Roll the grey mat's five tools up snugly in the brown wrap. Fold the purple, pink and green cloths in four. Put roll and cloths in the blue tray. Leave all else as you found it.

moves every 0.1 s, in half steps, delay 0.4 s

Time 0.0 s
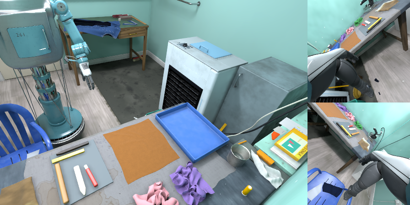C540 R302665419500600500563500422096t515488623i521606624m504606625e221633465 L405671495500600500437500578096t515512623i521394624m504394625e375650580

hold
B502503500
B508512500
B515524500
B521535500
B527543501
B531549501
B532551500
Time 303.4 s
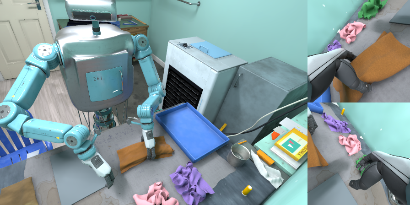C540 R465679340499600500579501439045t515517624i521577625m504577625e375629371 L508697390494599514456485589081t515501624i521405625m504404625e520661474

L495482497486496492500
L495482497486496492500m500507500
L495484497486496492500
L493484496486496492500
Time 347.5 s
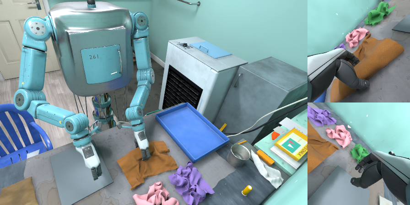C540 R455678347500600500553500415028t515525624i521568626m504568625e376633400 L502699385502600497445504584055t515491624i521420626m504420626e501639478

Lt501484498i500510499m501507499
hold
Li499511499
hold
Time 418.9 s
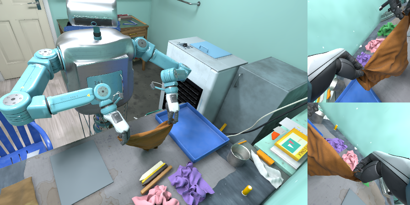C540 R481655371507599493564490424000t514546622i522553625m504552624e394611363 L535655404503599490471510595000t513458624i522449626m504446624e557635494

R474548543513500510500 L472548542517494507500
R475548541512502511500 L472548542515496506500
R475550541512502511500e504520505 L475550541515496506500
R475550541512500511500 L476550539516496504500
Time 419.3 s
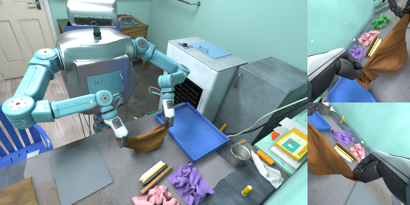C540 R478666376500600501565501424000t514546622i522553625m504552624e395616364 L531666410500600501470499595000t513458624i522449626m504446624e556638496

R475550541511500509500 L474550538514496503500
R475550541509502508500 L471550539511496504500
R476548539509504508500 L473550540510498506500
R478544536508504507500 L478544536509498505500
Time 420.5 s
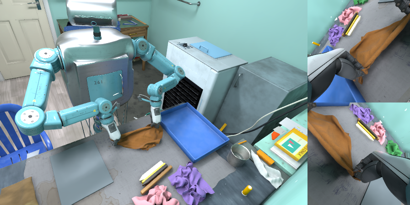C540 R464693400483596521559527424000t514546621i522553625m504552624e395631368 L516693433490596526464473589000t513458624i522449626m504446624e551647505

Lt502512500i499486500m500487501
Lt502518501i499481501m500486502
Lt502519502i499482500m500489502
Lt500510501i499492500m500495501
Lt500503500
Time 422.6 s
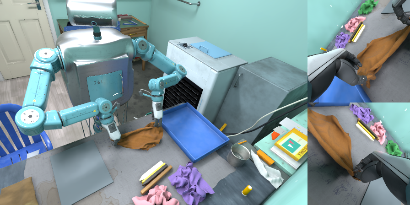C540 R464693400483596521559527424000t514546621i522553625m504552624e395631368 L519683428494598517466482592035t515478625i521428626m504428626e553643504

L514508439490502497500
L509508455494502499500
L505504475
L502502492498500499500
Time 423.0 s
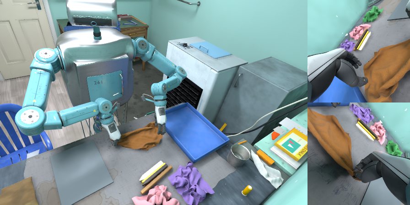C540 R464693400483596521559527424000t514546621i522553625m504552624e395631368 L524683414498600505469495595044t515482624i521424626m504423626e552644498

hold
hold
L495514504499498502500
L491528508497494501500
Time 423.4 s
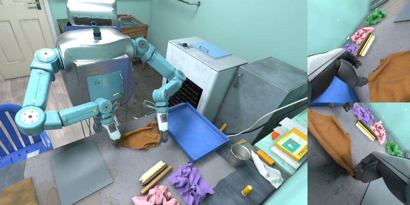C540 R464693400483596521559527424000t514546621i522553625m504552624e395631368 L526684404500600501471499596044t515482624i521424626m504423626e551646492

L488536509497494501500
L489536508497494501500
L494536506
L498532503500498500500
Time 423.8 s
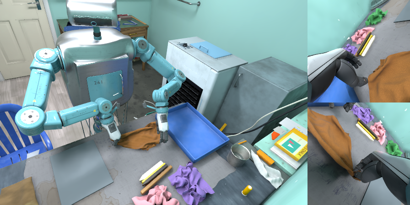C540 R464693400483596521559527424000t514546621i522553625m504552624e395631368 L526685404500600500470500595044t515482624i521424626m504423626e550647493

L499526502
L500520500
L500516500
L500516500
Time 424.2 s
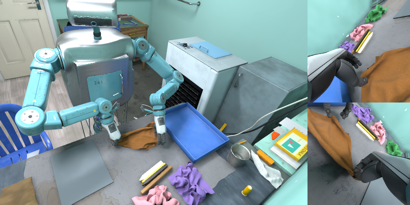C540 R464693400483596521559527424000t514546621i522553625m504552624e395631368 L524693405499600498466501594044t515482624i521424626m504423626e548651495

L500516500
L500514500
L500508500
hold
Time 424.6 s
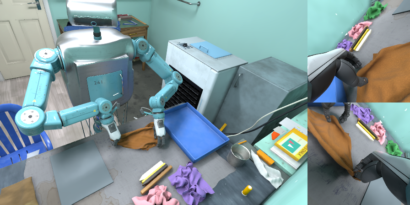C540 R464693400483596521559527424000t514546621i522553625m504552624e395631368 L523697406499600499466501594044t515482624i521424626m504423626e547652496

hold
Lt500497500i500502500m500502500
Lt501488499i500508499m500505499
Lt500496499i500503499m500502499
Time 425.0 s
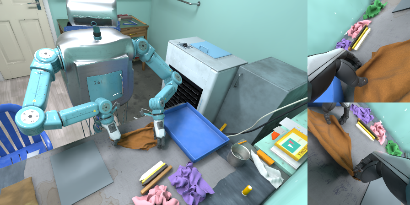C540 R464693400483596521559527424000t514546621i522553625m504552624e395631368 L523700406499600499466501594044t515482624i521424626m504423626e546653496

Lt501488498i500508499m500505499
Lt500499500i500502500m500502500
Li500500501m500501500
Lt501492498i500505499m500503499
Lt502482495i500512497m500507498
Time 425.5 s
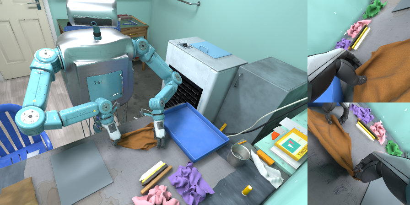C540 R464693400483596521559527424000t514546621i522553625m504552624e395631368 L523700406499600499466501594034t515477624i521429625m504427625e546653496

Lt502481494i499513496m500507498
Lt501483495i499511497m500507499
Li500508498m500506499
Lt501492497m500505499
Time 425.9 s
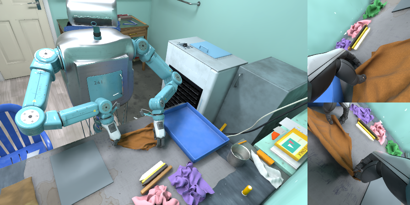C540 R464693400483596521559527424000t514546621i522553625m504552624e395631368 L523700406499600499466501594022t516470623i521434625m504430624e546653496

Lt501491496i500510497m500505499
Lt501489496i499511497m500504500
Li499511496
Lt501487496i499512496m500504500
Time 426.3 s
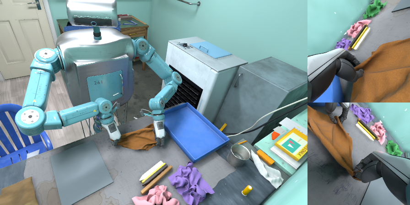C540 R464693400483596521559527424000t514546621i522553625m504552624e395631368 L523700406499600499466501594001t517456619i521442623m504438623e546653496

Lt501487495i499513495m500504499
Lt501486495i499514495m500505499
Lt501486493i500515494
Lt501485493i500516494m500505498
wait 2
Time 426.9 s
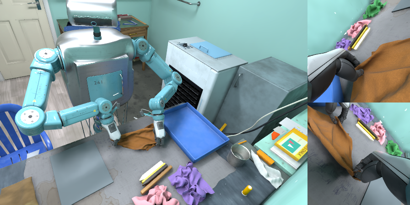C540 R464693400483596521559527424000t514546621i522553625m504552624e395631368 L523700406499600499466501594000t517456621i520442624m504444623e546653496

Lt501484493i499516494
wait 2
Li499517493m501503499
Lt501483492
L500500500
L500492500
L500482500
L500476500
L500476500
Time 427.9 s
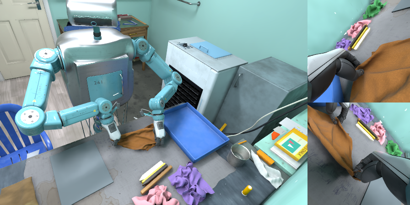C540 R464693400483596521559527424000t514546621i522553625m504552624e395631368 L523700406499600499466501594000t517456622i521443625m505447622e546653496

L500474500
R502496497 L500468500
R509484484497500496500 L502456501e514478492
R516470472492500493500 L506444501
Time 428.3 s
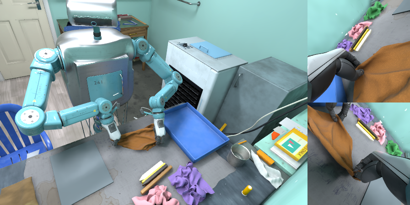C540 R464693400483596521559527424000t514546621i522553625m504552624e395631368 L523696406499600499466501594000t517456622i521443625m505447622e547652496

R522460464491500492500 L506444501503500499500
R523456463489500491500e503468490 L506454501
R522458464489500491500 L506464501
R518464469491500492500 L508474502501500498500
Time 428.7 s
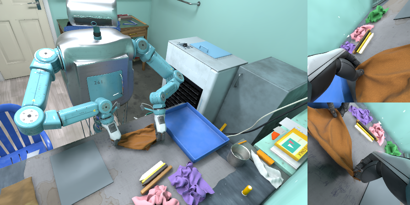C540 R465691397485597520560525424000t514546621i522553625m504552624e395630368 L524688406499600499466501594000t517456622i521443625m505447622e548650495

R511480481 L503484502
hold
L500500500
R500500500
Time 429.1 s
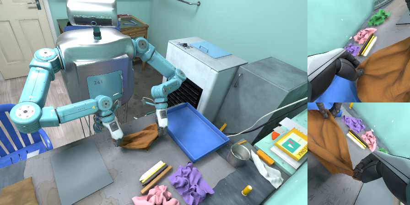C540 R470682390491599513561516422000t514546622i522553625m504552624e395624366 L525679406500600500466500594000t517456622i521443625m505447622e551646493

hold
hold
hold
hold
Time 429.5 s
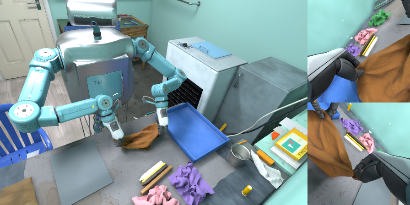C540 R471680388492599511561514422000t514546622i522553625m504552624e395623366 L526678406500600500466500594000t517456622i521443625m505447622e551645493

R507482488495500497500 L505486496498498499500
R514462476489500491500 L507468492494498499500
R520444465485500487500 L509450489492498498500
R524434458483500486500 L510440487490498497500
R526426457481500485500e499462493 L511434485487498495500
R524424461479500484500e501458494 L512430486487498495500
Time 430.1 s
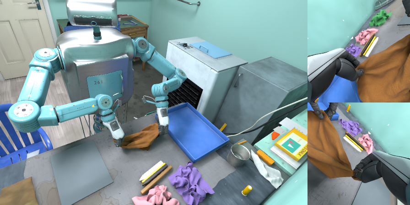C540 R472678386494599509561511422000t514546622i522553625m504552624e395622366 L526676406501600499465501594000t517456622i521443625m505447622e552645492

R521420463479500484500 L512426486485496494500
R518418464481502485500 L511424485485496494500
R516418468483502486500 L512422484483498493500
R517418470482500487500 L512420484483498493500e510468483
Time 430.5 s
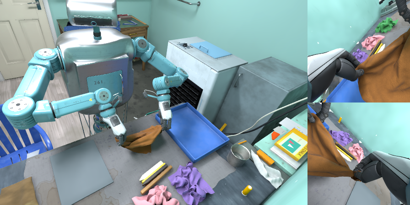C540 R477664377504600496562494422000t514546622i522553625m504552624e395616364 L528663403504599491464510593000t517456622i521443625m505447622e553641490

R515416474482500487500 L512416484482498492500
R512414475483500486500e497462501 L513414485482498492500
R510416478485500487500e493458501 L511414485482498492500
R511418481485500489500 L511418485482496492500
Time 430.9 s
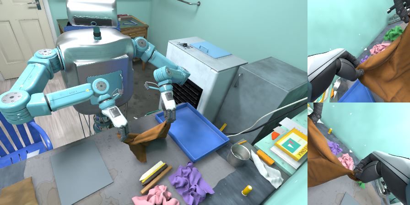C540 R481647370515597482560477423000t514546622i522553625m504552624e394609363 L531647399508597479463522590000t517456622i521443625m505447622e555637487

R508432486487500490500 L510430487483498493500
R505450491491500492500 L508448491488498493500
R500474496 L503472495493500496500
L501490498497500498500
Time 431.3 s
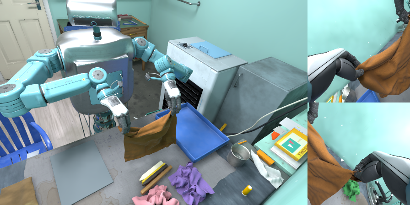C540 R484628364524593471557462427000t514546622i522553625m504552624e393601363 L534628395514593467463536586000t517456622i521443625m505447622e557630483

R500498500
hold
hold
hold
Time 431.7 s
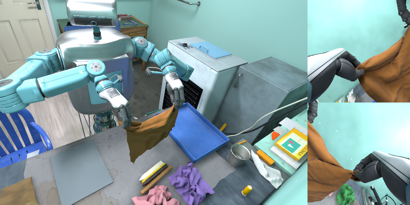C540 R485619362527590466555456429000t514546622i522553625m504552624e393596364 L535619393518590460464544582000t517456622i521443625m505447622e557626480

hold
hold
hold
hold
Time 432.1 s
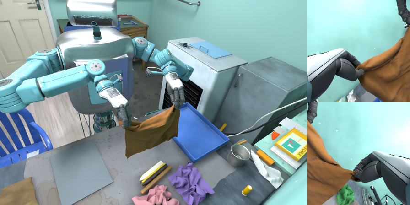C540 R485619362527590466555456429000t514546622i522553625m504552624e393596364 L535619393518590460464544582000t517456622i521443625m505447622e557627480

hold
hold
hold
hold
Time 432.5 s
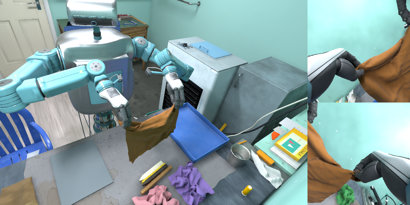C540 R485619362527590466555456429000t514546622i522553625m504552624e393596364 L535619393518590460464544582000t517456622i521443625m505447622e557627480

hold
hold
hold
hold
